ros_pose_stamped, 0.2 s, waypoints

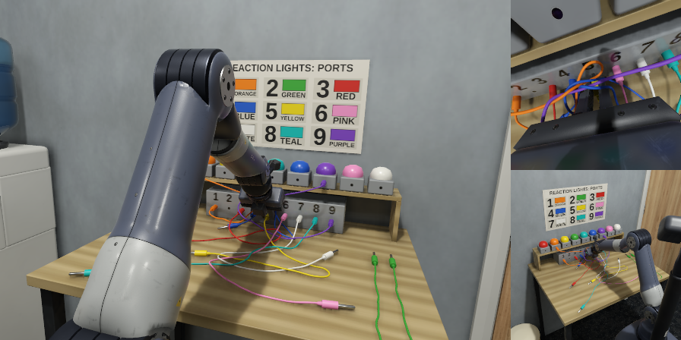R 714 0 864, 71 -1 -70, -2 -100 0, 13. Base. Camera -175 -219 1175, 94 28 -20, 29 -96 3
pose: {position: {x: 0.7141, y: 0.0004, z: 0.8641}, orientation: {x: 0.923, y: -0.007, z: 0.385, w: 0.005}}
gripper: {position: 0.0127}
base: {forward: 0.0000, left: 0.0000, turn_left: 0.000}

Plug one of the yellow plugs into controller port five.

pose: {position: {x: 0.7298, y: 0.0004, z: 0.8658}, orientation: {x: 0.921, y: -0.006, z: 0.390, w: 0.004}}
gripper: {position: 0.0000}
